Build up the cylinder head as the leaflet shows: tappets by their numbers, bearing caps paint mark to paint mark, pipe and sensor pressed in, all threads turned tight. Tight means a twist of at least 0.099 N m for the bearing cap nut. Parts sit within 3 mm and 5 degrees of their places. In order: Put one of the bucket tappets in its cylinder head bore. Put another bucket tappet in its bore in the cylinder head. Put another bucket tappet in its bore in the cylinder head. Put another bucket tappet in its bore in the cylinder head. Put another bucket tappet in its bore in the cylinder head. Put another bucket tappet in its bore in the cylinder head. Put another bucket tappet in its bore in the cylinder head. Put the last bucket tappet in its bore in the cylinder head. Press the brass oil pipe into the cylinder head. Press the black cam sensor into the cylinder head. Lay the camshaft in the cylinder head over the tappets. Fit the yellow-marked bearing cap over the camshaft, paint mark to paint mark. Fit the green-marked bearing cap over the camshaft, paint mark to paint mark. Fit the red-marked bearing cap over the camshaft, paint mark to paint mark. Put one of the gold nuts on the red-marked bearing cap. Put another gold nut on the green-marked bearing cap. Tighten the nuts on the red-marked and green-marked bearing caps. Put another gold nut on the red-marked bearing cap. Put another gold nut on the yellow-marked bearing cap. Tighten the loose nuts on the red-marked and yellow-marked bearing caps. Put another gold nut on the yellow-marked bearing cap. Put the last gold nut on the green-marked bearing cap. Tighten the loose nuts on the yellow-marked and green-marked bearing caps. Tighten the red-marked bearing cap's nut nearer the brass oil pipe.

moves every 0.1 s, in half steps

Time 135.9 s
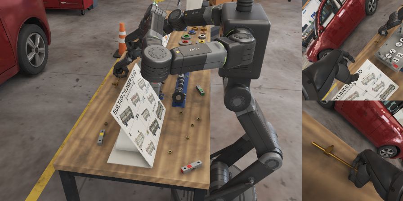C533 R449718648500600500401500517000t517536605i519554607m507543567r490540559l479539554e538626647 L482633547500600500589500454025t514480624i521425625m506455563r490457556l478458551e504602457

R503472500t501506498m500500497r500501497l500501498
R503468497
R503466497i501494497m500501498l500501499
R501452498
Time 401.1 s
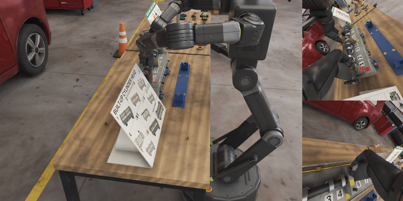C533 R489671630500600500438500579001t515535624i516558625m507545563r490543556l478542551e547608677 L496671579500600500495500400001t516465624i516443625m506455563r490457556l478458551e526592491

R503498500500580500500e471514438 L503498500500580500500e480550528
R503498500501594498500e466494424 L503498500500594500500
R503498500501602498500e465474416 L503498500500602500500
R503498500500596500500e472470423 L503498500500596500500
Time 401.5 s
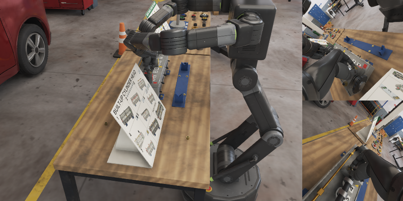C533 R489671629500600500503500600001t515536624i516558625m507545563r490543556l478542551e540607662 L497671579500600501433501426001t515465624i516442625m506455563r490457556l478458551e521601501

R504496501500580500500e484478443 L503498500500580500500
R504496501500552500500e489488460 L503498500499552502500
R503498500500522500500 L503496500499522502500
hold
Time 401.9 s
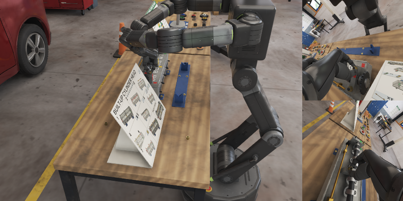C533 R489671629500600500535500594001t515536624i516558625m507545563r490543556l478542551e538604654 L497671579500600501413501450001t515465624i516442625m506455563r490457556l478458551e518603511

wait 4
L503496503
hold
hold
R504496501500498500500t502513496i502488496 L504496501500498500500t501488496i502511496
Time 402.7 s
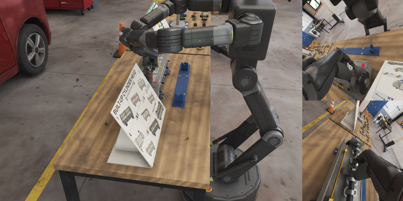C533 R489671629500600500534500594001t515536624i516558625m507545563r490543556l478542551e538604654 L497671579500600501413500450001t515465624i516442625m506455563r490457556l478458551e518603511

R503496503500488500500t501504499i501496499 L504496501500490500500t500497499i500503499
R502498501500454500500t500499500i500501500 L502496501500454500500t500501500i500499500
R502498501499418502500t500499500i500501500e512470546 L502496501499416502500t500501500i500499500e517490431
R503496503499398502500t500498500i500501500 L501496498499398502500t500501500i500498500
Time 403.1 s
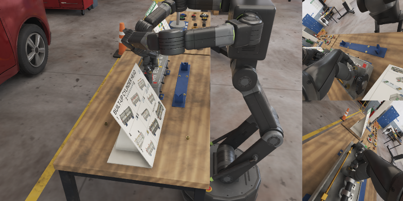C533 R489671629500600500502500600004t516534625i516560626m507545563r490543556l478542551e539600659 L497671579500600500434500425004t515467624i516440625m506455563r490457556l478458551e521602503

R503496503500398500500t500498500i500501500 L501498498500398500500t501502500i500498500e529464429
R502498501500408500500t499497499i499502499 L502498501503406500500t501502500i500498500
R502498501500418500500i499502499 L502498501502416501500
R502500501500430500500m500500501r500499501l500500501 L502500501500430500500t500501500m500500502r500501502l500501501e511432496
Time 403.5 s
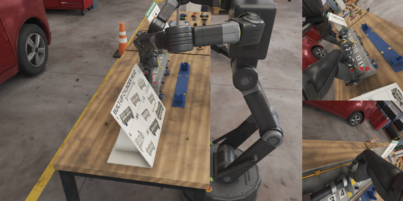C533 R489671629501600500438500578008t515531624i515562625m507545563r490543556l478542551e544595672 L496671579500600499497499400007t515469625i516438626m506455563r490457556l478458551e525593491

R502498501499452502500i500501500m500498504r500498504l501498503e521486538 L502496501502450501500m500501505r500501504l500502504
R503498503499470502500m500497505r500499503l501497504 L503498500502468501500m500503506l501503504
R502496501499478502500m499500505r500499506l500499503 L503498500500478500500m500501506r500501506l501501505
R500498500500480500500m499500504l500500502 L501498498500480500500i499500500m500499504
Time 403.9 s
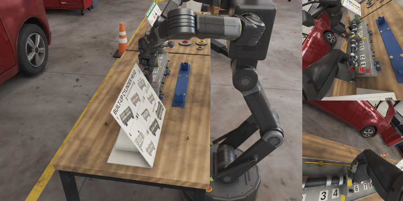C533 R489670630500600500418500558008t515530624i515563625m507543568r490541560l478540555e548593678 L496670579500600500525500403007t515469624i516437626m506457569r490459561l478461555e526581494

R501498498500478500500l500500502 L502498501500478500500m500499504r500501505l501500503
R502498501500478500500m500500502r500500502 L502498501500478500500r500500502l500500502
R503498503500480500500m500500502r500500502l501500502 L504498501498478499500m500500502r500500502l500500502e502452545
R504498501499480502500m500500502r500500502 L506498499498478499500m500500502
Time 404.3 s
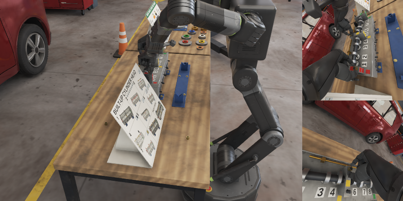C533 R489671629500600500410500544008t515530624i515563625m506543571r490541564l478540557e550593681 L496670579500600500540500408007t515469624i515437626m507457573r490459565l478461559e527569503

R503498500499478502500m500500502l501500502 L504498501500478500500
R501498498500466500500m500500502r500499501e515492520 L503500500500466500500
R500498497500442500500 L501500496500442500500
R500496500500426500500m500501502l500500501 L500496497500424500500
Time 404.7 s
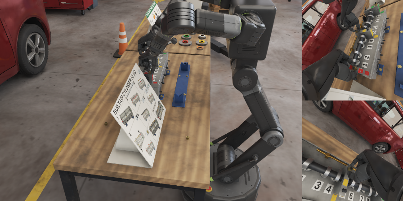C533 R488671629500600500402500518008t515530624i515563625m506543573r490540566l479539559e553591686 L497671578501600499563499423007t515469625i515437626m507457574r490460566l478461559e526580495

R503496503500422500500e531490535 L500494500500420503500e486544504
R503498503500424500500e521474519 L500496503500424503500
R502498501497426500500e510464503 L502498504500426500500
R500498500497436500500 L503500500500436500500
